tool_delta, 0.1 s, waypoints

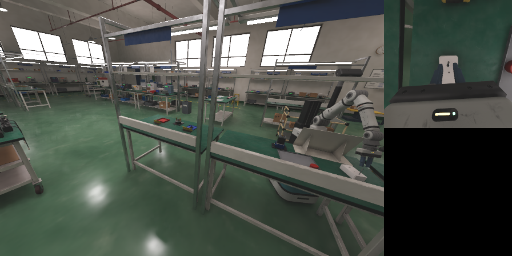R 1307 566 783, -6 97 -24, -97 0 26, 25. Base. Camera 1492, 1 37 93, 100 -3 0

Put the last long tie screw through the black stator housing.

R500499516500500500500 B501500500
